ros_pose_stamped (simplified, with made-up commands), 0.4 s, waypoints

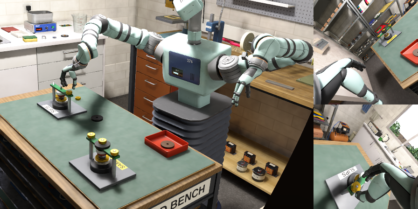R 571 -278 152, 0 0 -100, 15 -99 0, 37, tips 12 15 104, 20 64 105, 5 64 106. L 398 460 281, 0 0 -100, -100 0 0, 81, tips 13 10 103, 18 -89 104, 3 -90 105. Camera 1547 996 767, -72 -57 -40, -64 76 7
right_pose: {position: {x: 0.5709, y: -0.2779, z: 0.1518}, orientation: {x: -0.997, y: -0.073, z: 0.000, w: 0.001}}
right_gripper: {position: 0.0366}
right_thumb: {thumb_x: 0.0121, thumb_y: 0.0148, thumb_z: 0.1040}
right_index: {index_x: 0.0202, index_y: 0.0643, index_z: 0.1052}
right_middle: {middle_x: 0.0049, middle_y: 0.0638, middle_z: 0.1057}
left_pose: {position: {x: 0.3977, y: 0.4604, z: 0.2815}, orientation: {x: 0.707, y: -0.707, z: -0.001, w: 0.000}}
left_gripper: {position: 0.0806}
left_thumb: {thumb_x: 0.0127, thumb_y: 0.0103, thumb_z: 0.1033}
left_index: {index_x: 0.0178, index_y: -0.0891, index_z: 0.1042}
left_middle: {middle_x: 0.0035, middle_y: -0.0896, middle_z: 0.1052}

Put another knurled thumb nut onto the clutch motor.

right_pose: {position: {x: 0.5270, y: -0.3128, z: 0.1721}, orientation: {x: -0.975, y: -0.222, z: -0.001, w: -0.001}}
right_gripper: {position: 0.0369}
right_thumb: {thumb_x: 0.0116, thumb_y: 0.0150, thumb_z: 0.1040}
right_index: {index_x: 0.0203, index_y: 0.0640, index_z: 0.1051}
left_pose: {position: {x: 0.3967, y: 0.4599, z: 0.2815}, orientation: {x: 0.707, y: -0.707, z: -0.001, w: 0.000}}
